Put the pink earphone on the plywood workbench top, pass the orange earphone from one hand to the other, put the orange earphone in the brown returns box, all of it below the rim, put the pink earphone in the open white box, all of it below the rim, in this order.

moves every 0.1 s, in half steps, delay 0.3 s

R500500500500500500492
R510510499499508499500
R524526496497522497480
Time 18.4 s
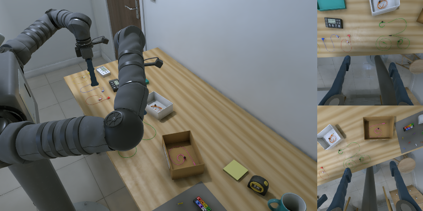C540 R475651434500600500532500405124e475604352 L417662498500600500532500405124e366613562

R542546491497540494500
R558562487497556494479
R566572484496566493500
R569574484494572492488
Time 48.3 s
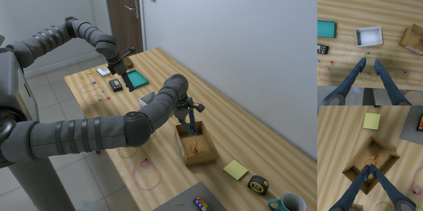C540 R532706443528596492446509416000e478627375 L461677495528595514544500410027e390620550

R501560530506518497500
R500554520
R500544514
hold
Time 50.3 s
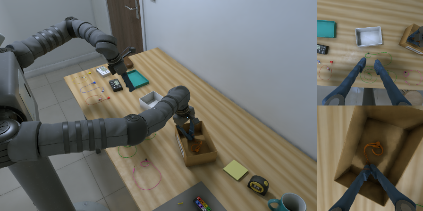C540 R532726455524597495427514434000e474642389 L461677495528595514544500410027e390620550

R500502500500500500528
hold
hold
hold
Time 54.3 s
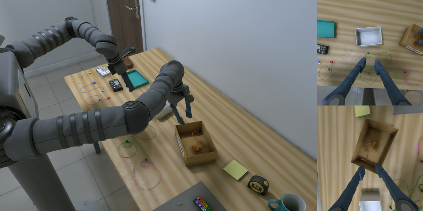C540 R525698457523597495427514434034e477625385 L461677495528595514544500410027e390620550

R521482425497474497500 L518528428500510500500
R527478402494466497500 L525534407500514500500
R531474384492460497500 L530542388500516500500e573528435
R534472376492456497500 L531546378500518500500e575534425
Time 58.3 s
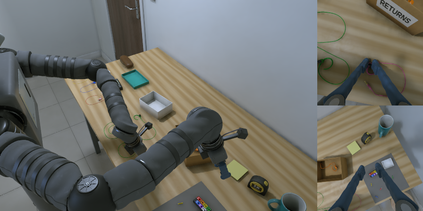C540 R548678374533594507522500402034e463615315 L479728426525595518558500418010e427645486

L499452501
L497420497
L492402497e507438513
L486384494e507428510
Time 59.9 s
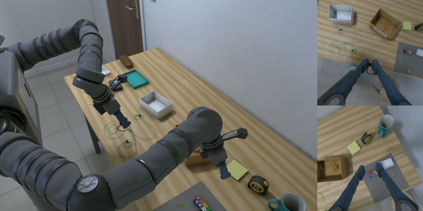C540 R548678374533594508522500402034e463615315 L463661419530593520557499418010e425601488

L501380533
L507400547
L510424561e468460544
L513454575500502500500e475482559
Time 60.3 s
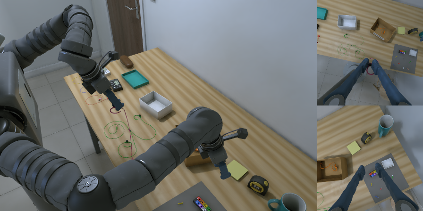C540 R548678374533594508522500402034e463615315 L460639420531592522557500418010e420586486

L516478589e479496575
L518494603501502501500e476504586
L520500616501502501500e472510593
L521500629501504501500e465514603
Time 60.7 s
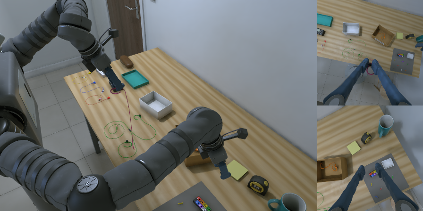C540 R548678374533594508522500402034e463615315 L462627431532592521557500418010e414577493

L521500637
L523500644499504501500
L524500646
L524500646500504503500
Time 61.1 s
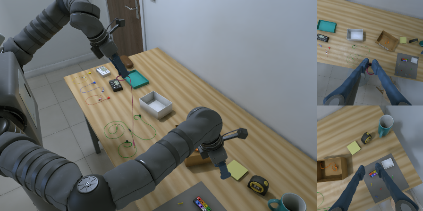C540 R548678374533594508522500402034e463615315 L465626451532592521555500416010e409579509

L524500646501504501500e446522582
L523500644501504501500e446524576
L523500644500504500500e448526569
L523500639
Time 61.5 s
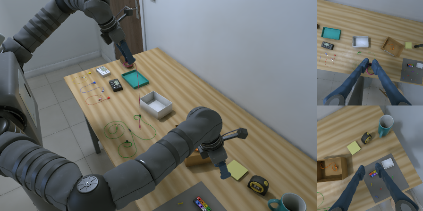C540 R548678374533594508522500402034e463615315 L469626475531593519553500415010e400582526

L521500631500502500500
L519500617501502501500
L517500605
L514500590500502500500
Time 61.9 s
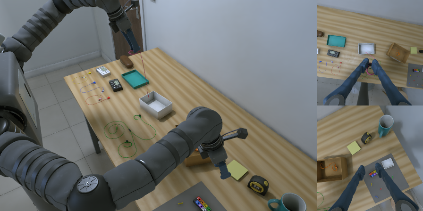C540 R548678374533594508522500402034e463615315 L472626497531593518551500414010e391586538

L513500578500502500500
L510500564
L507500549
L506500534
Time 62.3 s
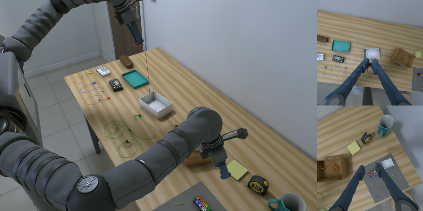C540 R548678374533594508522500402034e463615315 L476627517531593518550500413010e385588544

L504500521501502499500
L503498511
hold
L500500503
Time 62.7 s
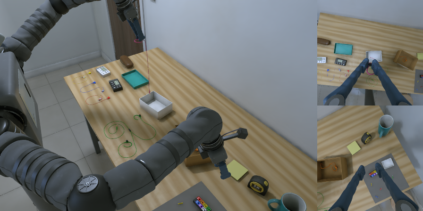C540 R548678374533594508522500402034e463615315 L477627525531594517549500413010e383589546

hold
hold
L500500500
hold
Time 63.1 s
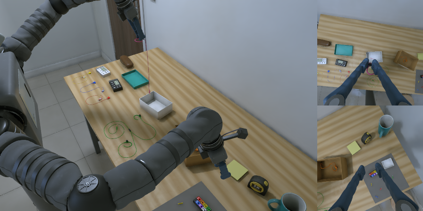C540 R548678374533594507522500402034e463615315 L477626526532593518549500413010e383589546

hold
hold
hold
L500522500499500501500
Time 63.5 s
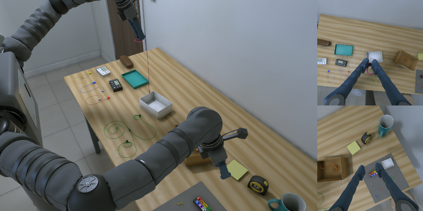C540 R548678374533594507522500402034e463615315 L477627526532593518549500413010e383589546

L500546500
L501574499499500504500e507544516
L503590497499500504500
L508600489497500506500
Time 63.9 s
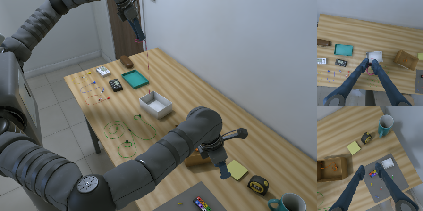C540 R548678374533594508522500402034e463615315 L477628526531593517549500413010e383589547

L516602482
L524598470497500503500
L531594466497500503500
L531596472
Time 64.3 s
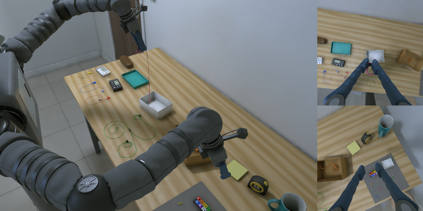C540 R548678374533594507522500402034e463615315 L478643525529594516549500413010e384597549

L528598483497500503500
L523600497
L516602507499500501500e513562501
L511604514499500501500e507564504
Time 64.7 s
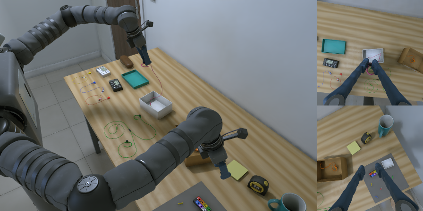C540 R548678374533594507522500402034e463615315 L483660520527595515549500413010e390605548

L507604518497500503500e504564504
L504604518
L503604514499500501500
L503604508500500503500
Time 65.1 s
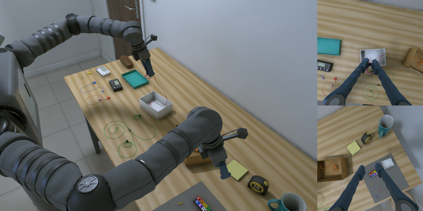C540 R548678374533594507522500402034e463615315 L486677521525596514549500413010e393615547

L504604501
L504604493499500501500
L503602486
L501592484
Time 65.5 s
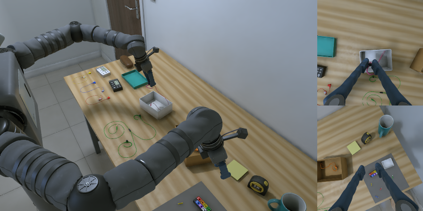C540 R548678374533594507522500402034e463615315 L486695524523596513549500413010e394625548

L503582486
L501570490
L501564493e503542489
L500558497e501540490
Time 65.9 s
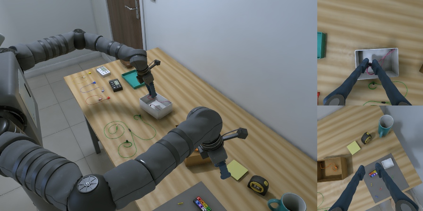C540 R548678374533594507522500402034e463615315 L487710522523597513549500413010e396634546

L499550499
L500534500
hold
hold
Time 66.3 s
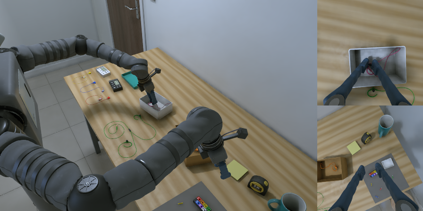C540 R548678374533594507522500402034e463615315 L487722521523597513549500413010e397641544

hold
hold
hold
hold
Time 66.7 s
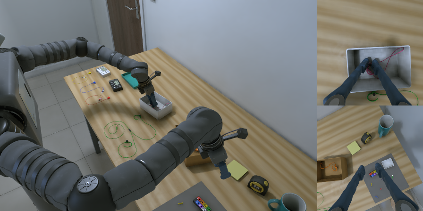C540 R548678374533594507522500402034e463615315 L487725521523596513549500413010e397644543

hold
hold
hold
hold
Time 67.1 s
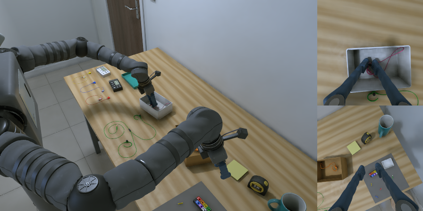C540 R548678374533594507522500402034e463615315 L487726521523596513549500413010e397644543

L500500500501500501516
hold
hold
hold
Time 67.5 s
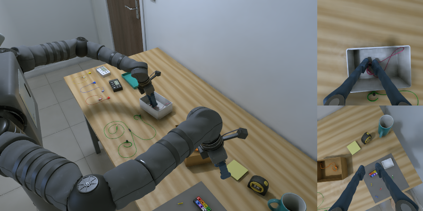C540 R548678374533594507522500402034e463615315 L487726521523596513549500413010e397644543

hold
hold
L499490499
L493472496
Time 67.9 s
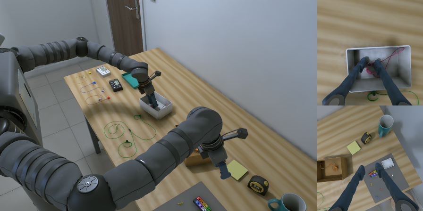C540 R548678374533594507522500402034e463615315 L487726521522597513549501413026e397643543

L489452494
L487436493
L486426492499500501508
L489414494
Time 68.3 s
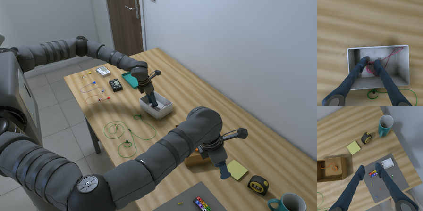C540 R548678374533594508522500402034e463615315 L486723520522597513549501413026e397642543

L490404496499500501519
L494392497
L499394499500500500523
L499412499e497456503
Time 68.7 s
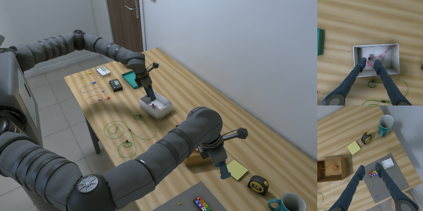C540 R548678374533594508522500402034e463615315 L484710519523597513549500413026e395635546

L499438499
hold
L500486500
hold
